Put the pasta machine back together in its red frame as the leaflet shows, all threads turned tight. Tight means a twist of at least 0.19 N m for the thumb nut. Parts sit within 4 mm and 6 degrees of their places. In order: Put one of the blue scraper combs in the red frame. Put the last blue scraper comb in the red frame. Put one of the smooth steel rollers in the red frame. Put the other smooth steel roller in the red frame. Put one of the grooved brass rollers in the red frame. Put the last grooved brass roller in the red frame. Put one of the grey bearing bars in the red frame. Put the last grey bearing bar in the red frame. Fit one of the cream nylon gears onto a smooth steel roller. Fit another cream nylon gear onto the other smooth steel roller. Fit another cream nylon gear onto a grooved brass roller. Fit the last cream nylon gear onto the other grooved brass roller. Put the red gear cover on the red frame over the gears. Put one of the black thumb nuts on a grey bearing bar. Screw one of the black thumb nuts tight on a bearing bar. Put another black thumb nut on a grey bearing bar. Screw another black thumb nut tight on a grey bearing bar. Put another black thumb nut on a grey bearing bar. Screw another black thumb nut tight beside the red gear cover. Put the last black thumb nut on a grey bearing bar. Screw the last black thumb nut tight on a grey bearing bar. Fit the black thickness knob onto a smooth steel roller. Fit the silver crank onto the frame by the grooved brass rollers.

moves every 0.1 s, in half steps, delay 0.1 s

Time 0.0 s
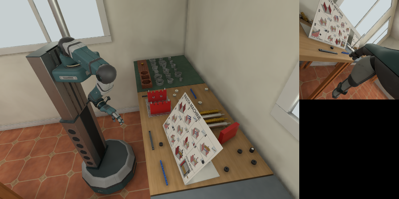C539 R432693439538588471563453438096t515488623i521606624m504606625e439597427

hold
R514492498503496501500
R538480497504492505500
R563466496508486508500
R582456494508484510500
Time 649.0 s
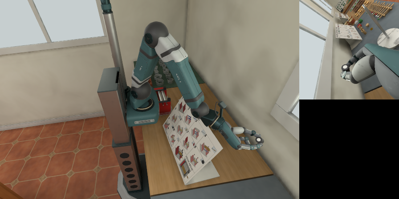C539 R592633345599507489487544411007t517532624i516562625m507545563e502551414

R498498501 B483499539
B480499545
R501500502 B477499550
B475499555
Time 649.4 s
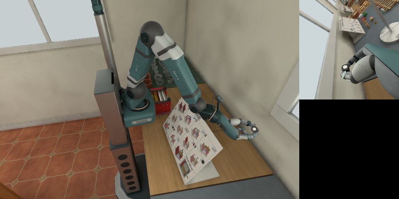C539 R594633359600507500497544410007t517532624i516562625m507545563e497551418

R500500502 B473498561
B470498567
B468498570
B466498574
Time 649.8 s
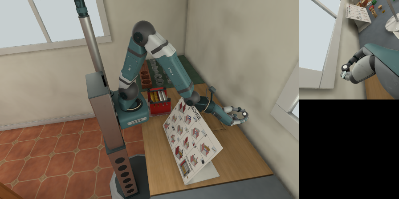C539 R594633382598507518513544411007t517532624i516562625m507545563e488551422

B465497578
B464497582
B463497583
R500500500 B462497584
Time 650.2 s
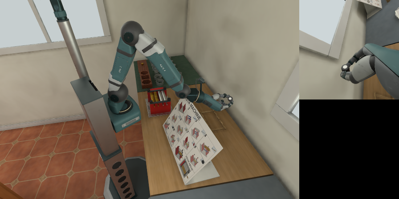C539 R588633410591507540533544416007t517532624i516562625m507545563e476551425

B461497586
B461497587
R500500500500500500500 B462497586
B462496586
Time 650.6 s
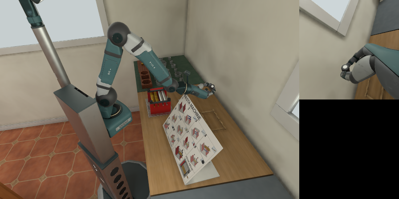C539 R574633439578507562553544427007t517532624i516562625m507545563e462551425

Rt501522492 B463497584
B463497580
B465497578
B466497577
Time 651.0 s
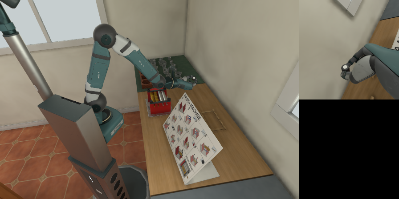C539 R554633463561507579569544443007t516532624i516562625m507545563e449551422

B468497572
B469497567
B471498563
R500500500 B474498557
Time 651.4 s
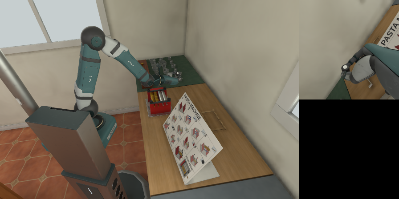C539 R532633479542507591580544459007t516532624i516562625m507545563e438551416

B477498552
R501500502 B479498547
B481498540
B485499534
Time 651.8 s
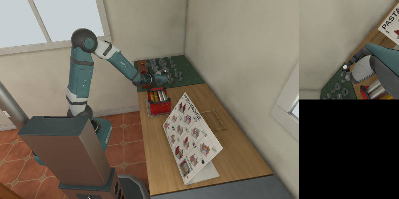C539 R512633488526507596586544474007t516532624i516562625m507545563e430551409

B488499527
R501502502 B491499521
B494499515
R502500499
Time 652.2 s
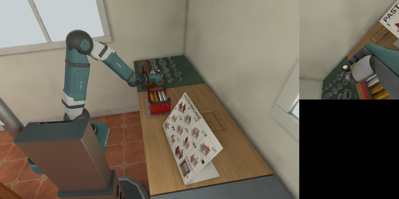C539 R504633490519507598588544480007t516532624i516562625m507545563e428551407

hold
hold
hold
hold
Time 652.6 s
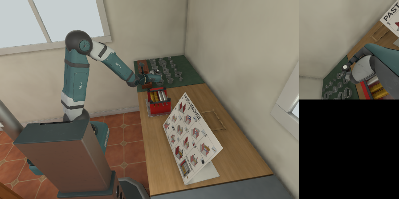C539 R503633491518507598588544480007t516532624i516562625m507545563e427551407

hold
hold
hold
hold
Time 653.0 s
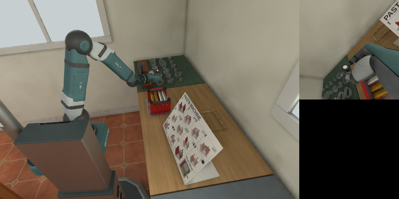C539 R503633491518507598588544481007t516532624i516562625m507545563e427551407

R504516494505504502500 B500500500
R508534485512506505500
R512556476516510510500
R516568470522512512500
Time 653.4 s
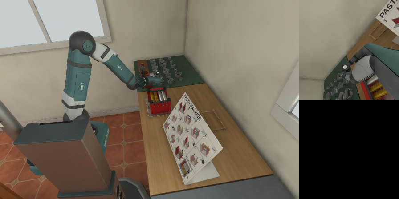C539 R504639488522501598585548480007t516532624i516562625m507545563e432553411

R519580466527514513500
R521586462530516514500
R521590462530516514500
R520590461529514512500
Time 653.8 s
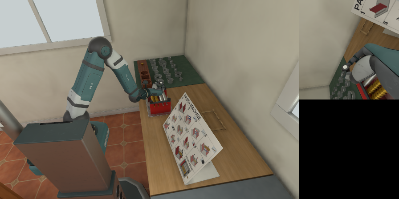C539 R508654482532487594579559482007t516532624i516562625m507545563e443562418

R522590460531514513500
R523588461531514513500
R522590460531514513500
R522590460530514511500
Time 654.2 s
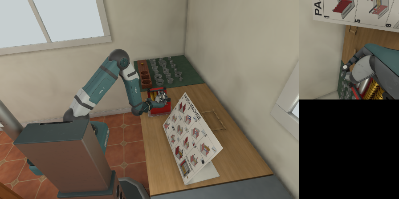C539 R513672474543470585571569489007t516532624i516562625m507545563e458579427

R521588462530512511500
R520582465528510511500
R516566470524508508500
R512550476519506506500
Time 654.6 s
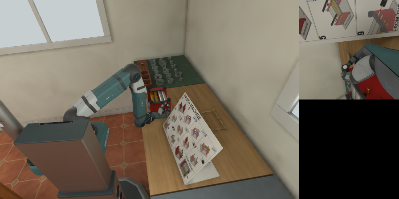C539 R518689466552457573565576499007t516532624i516562625m507545563e469601431

R506530486510504506500
hold
hold
hold
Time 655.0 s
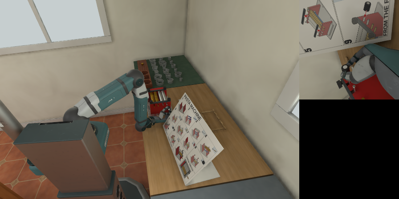C539 R519694463555454569562578502007t516532624i516562625m507545563e472609431

R496498511498498505500
R494498523498496510500
R493498526497494513500
R492498524497496513500
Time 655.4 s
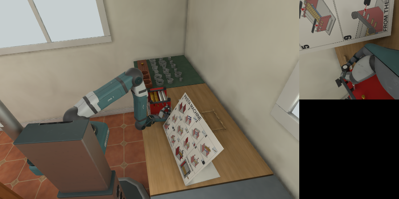C539 R518694466556457570559581503007t516532624i516562625m507545563e471607432

R494498519497496513500
R496498513497498513500
R498498510498498510500t503522492
R499498507499500507500
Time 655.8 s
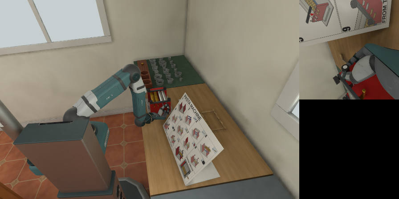C539 R517694470559463572551586502007t516532624i516562625m507545563e469602433

R501500506499500507500
R500498504
R499498503499500503500
hold
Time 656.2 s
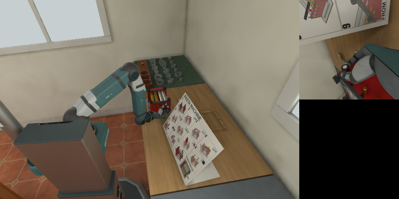C539 R517694471560466573547588502007t516532624i516562625m507545563e467599433

hold
hold
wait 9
R501500506
R499500512500498500500
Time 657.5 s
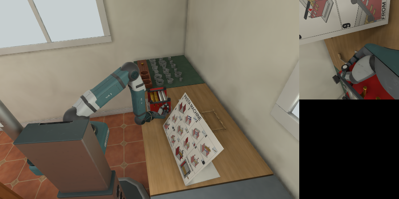C539 R517694471560466573547588502007t516532624i516562625m507545563e467599433

R498500514
R498500514503498501500
hold
hold
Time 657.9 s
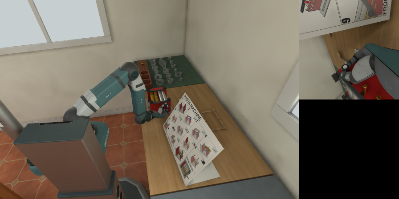C539 R517694473559466573547588503007t516532624i516562625m507545563e467599434

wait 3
Rt501511497i501489497
Rt499500500i500499500
Rt500498500i500502500
Rt500496500i500504500
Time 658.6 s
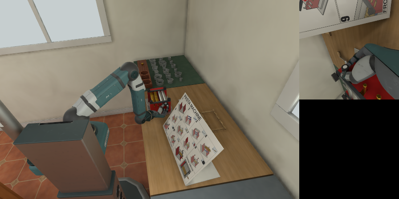C539 R517694474559466573547588504008t516531624i516563625m507545563e466599434

Rt500496500i500504500
hold
Rt500497500m500499504
Ri500501500m500500506
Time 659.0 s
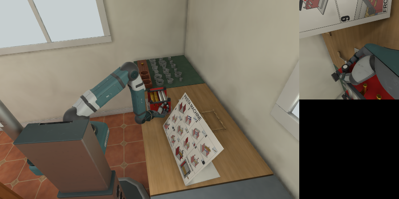C539 R517694474559465573547588504014t516527624i516567625m507545563e466599434

R502500490500502500500t499498500i499501500m500500506
R503500470500506500500i499501500m500500506
R494500458496504497500m500500502
R475502459491500491500i500501500m500500502
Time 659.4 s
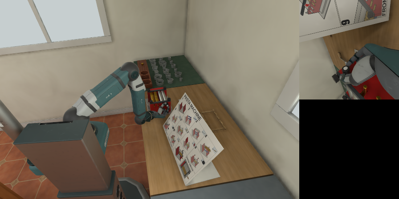C539 R517694471560466572547588503017t516525624i515568625m507544570e467599433

R465500471482496487500m500500502
R469494482475492486500
R479486490471492483500
R491482491468492485500m500500502
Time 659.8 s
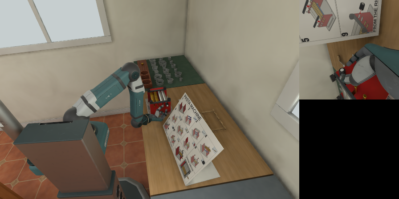C539 R511694465556470577554584493017t515524624i515570625m507544572e468598432

R497480490466492486500
R497478490466492486500
R497476490466492486500
R499476489466492486500
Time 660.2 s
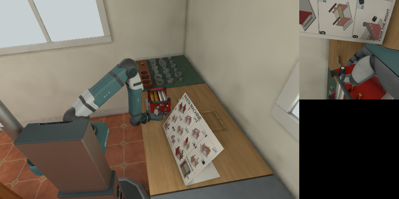C539 R509691463549484586564574478017t515524624i515570625m507544574e466591428

R499478489466490486500
R498476492467490488500
R498476492467490488500
R498476492467488488500
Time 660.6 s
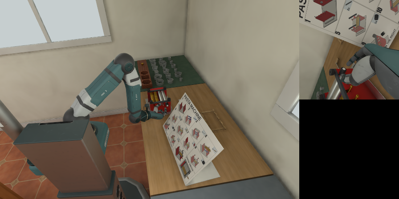C539 R509686461542502591572560466017t515524624i515570625m507544574e463582424

R498476492467488488500
R498476492467488488500
R498476492466486490500
R498476492466486490500
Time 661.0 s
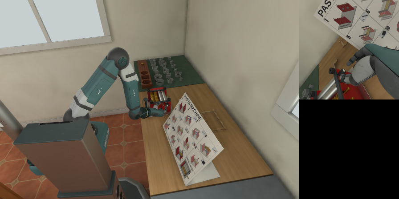C539 R508682459535521592580544460017t515524624i515570625m507544574e459574419

R498476492468486489500
R496478493468484489500
R497478495468484489500
R497476495469482491500
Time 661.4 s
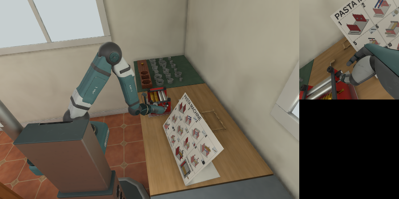C539 R507678457527540587588527460017t515524624i515570625m507544574e452565414

R497478495470484493500
R499482494474484493500
R500488496481488494500
hold
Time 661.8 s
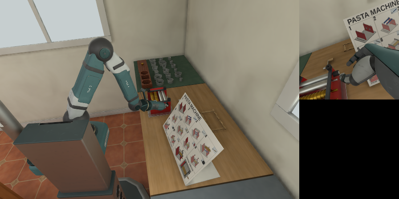C539 R507674456520558579594512467017t515524624i515570625m507544574e445559408

R500498500
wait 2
Rt500499501i500502501
Rt500491502i501511502m499501509
Rt500479502i501522502m498509532
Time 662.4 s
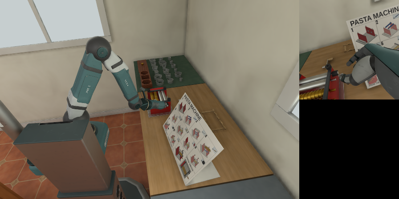C539 R507674456519560578594511468018t515524624i515570626m507544574e444558408

Rt500470499i504529499m498540548
Rt500472497i504523497m499553540
Ri507514497m502551519
Rm502529502
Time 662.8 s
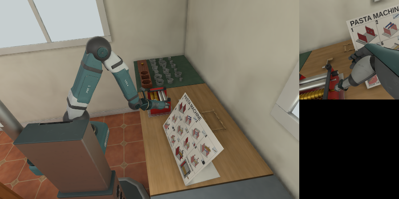C539 R507674456519560578594511468077t515496625i519599626m504576623e444558408

Rm502513499
hold
Rm500502500
hold
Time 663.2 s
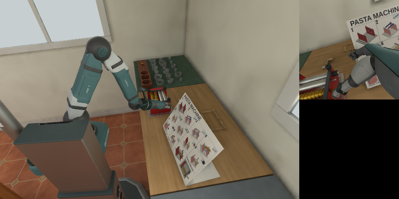C539 R507674456519560578594511468096t515488623i523604625m506606625e444558408

hold
B501500503
B505500513
B511500528
R497500504 B517501543
B522501556
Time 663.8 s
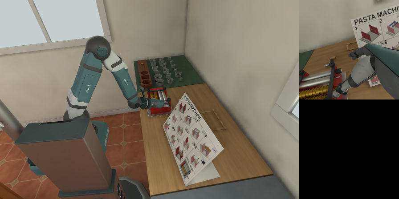C539 R503674461517560579595511471096t515488623i524604625m506606625e443558411

R499500503 B526502565
B528502571
B529502575
R498500500 B530502575
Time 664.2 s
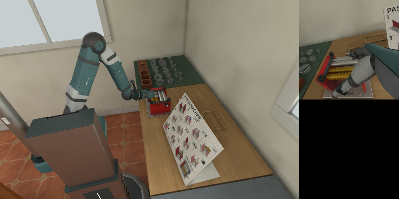C539 R484674488502560580599511490096t515488623i524604625m506606625e433558428

B529502572
B526502566
B522501557
B518501545
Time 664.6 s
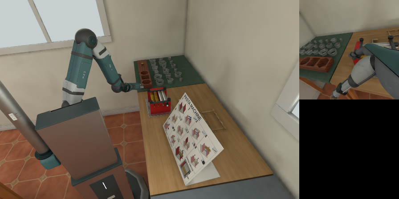C539 R455674514485560579599511511096t515488623i524604625m506606625e419558445

R502500498 B513501532
B508501518
R502498498 B505500503
R502498498 B508500490
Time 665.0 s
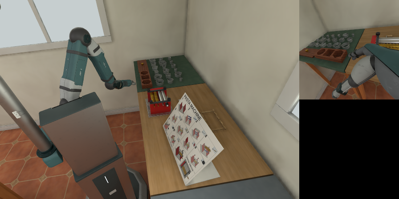C539 R439674524477560577597511521096t515488623i524604625m506606625e411558452

B517500479
B528500469
R500502504498500500500 B537499459
B545498450
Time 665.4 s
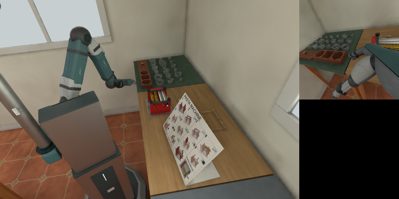C539 R442674527481560578598511516096t515488623i524604625m506606625e410558457

B552498442
B558497437
R500502502 B564496430
B568495426
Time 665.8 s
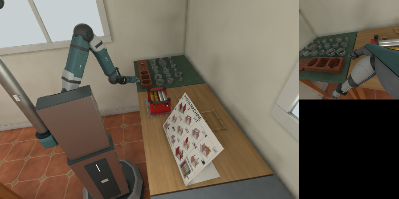C539 R453674537493560580599511500096t515488623i524604625m506606625e409558472

B570495424
B571495424
B571495424
B570495425
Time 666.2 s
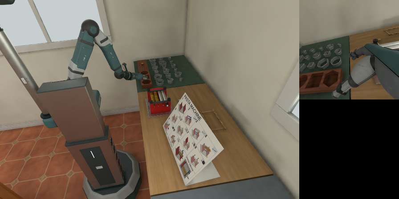C539 R470674547511560579597511478096t515488623i524604625m506606625e413558494

B567495429
B563496433
B558496439
B551497446
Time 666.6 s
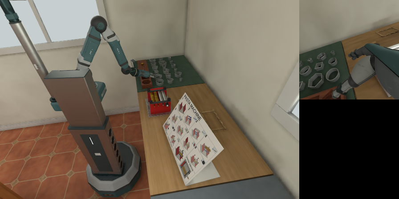C539 R488674554528560575590511458096t515488623i524604625m506606625e420558514

B543498455
B535498464
R499498498 B526499473
B516499484
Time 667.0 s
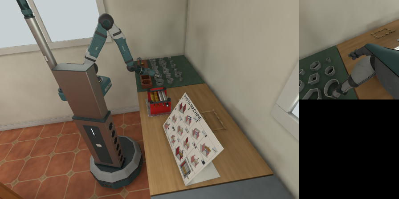C539 R500674556538560570583511445096t515488623i524604625m506606625e428558526

hold
R499498499
hold
hold
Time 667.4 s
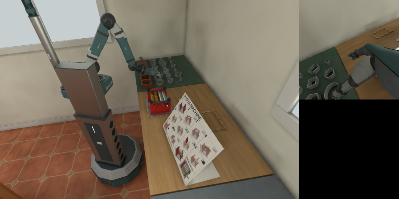C539 R503674557540560569582511443096t515488623i524604625m506606625e429558529

hold
R516506491492498500500t500516502i500488501m500488500 B500500500
R535510479482494501500
R551516469473492500500t500514501i500489500m500488500
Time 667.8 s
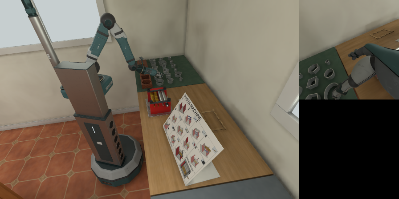C539 R504674556540562568582510443096t515491624i524602626m506604625e430558528

R558520465469490502500t500509499i500492499m500488500
R562522461466488502500t500509499i500491499m500488500
R564520460465486503500t500511500i500490500m500488500
R565522458466484504500t500512500i500488500m500488500
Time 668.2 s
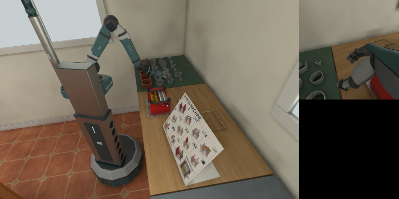C539 R517679549533577554587498450060t515509624i523585625m506585625e437563525

R565522458466484504500t500511500i500488500m500488500
R565522458467482503500t500501500i500499500m500499500
R564522457469482505500t500508498i500496499m500495498
R564522454469482505500t500503500i500497500m500498500
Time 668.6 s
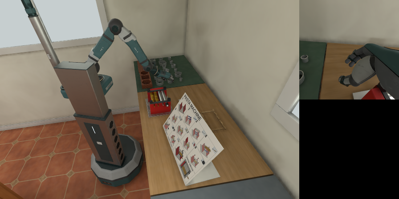C539 R529684541526588540592491461039t515519624i523574625m506574626e442567523

R561522448470482506500t500500501i500499500m500499500
R559522443469482507500t500506500i500496500m500497500
R556524437469480507500t500499500i501500500m501500500
R556524437470480506500t501509498i500495499m500495499
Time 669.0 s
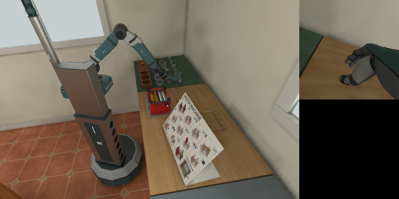C539 R541689530517596521597488477036t515522625i523573625m506573625e449574520

R556524434471480508500t500498500i500501500m500500501
R557524435471478508500i500501500
R555526435473478509500
R553524440474478508500m500501500
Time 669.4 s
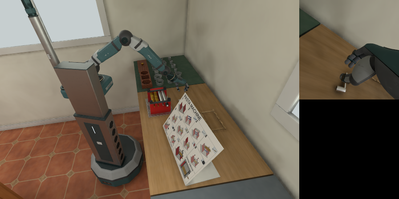C539 R555695515508600500600492497032t515524624i524571625m506571626e458587514

R549522444476478509500
R540518452480482508500
R531514463486486505500
R518508478
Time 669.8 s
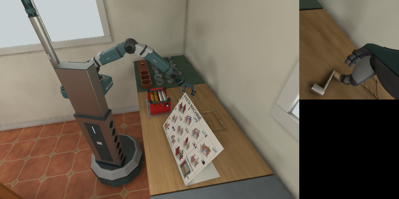C539 R564700503503599485599499512034t515523624i524572625m506572626e463597510

R506502492497498500500
hold
hold
hold
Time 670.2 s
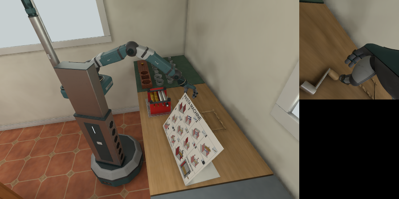C539 R566700502502598482599500514034t515523624i524572625m506572626e464598510

R493526501
R486548502
R487552501
R494540500
